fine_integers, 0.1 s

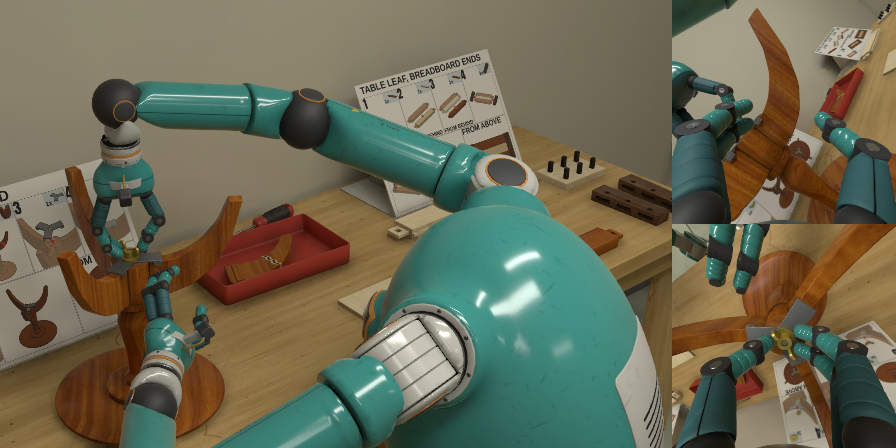R 586 -7 290, 0 -1 -100, 80 60 -1, 21, tips 0 -19 145, 12 19 147, -12 19 147. L 485 7 231, 28 -94 20, -46 -32 -83, 68, tips 0 43 145, 12 -42 147, -12 -42 147. Base. Camera -270 1295 1122, 32 -83 -46, -93 -37 1
58569,-696,28952,14123,28035,-124,2115,0,-1944,14549,1152,1904,14656,-1152,1856,14671,48480,733,23122,7720,-16998,22680,6803,0,4316,14535,1151,-4178,14654,-1151,-4218,14677,0,0,0

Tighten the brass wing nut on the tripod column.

58606,-587,28678,16237,26871,-117,2090,0,-1939,14598,1151,1892,14661,-1152,1844,14676,48481,743,23125,7719,-16998,22682,6862,0,4345,14532,1151,-4165,14653,-1151,-4179,14675,-18,-13,-1
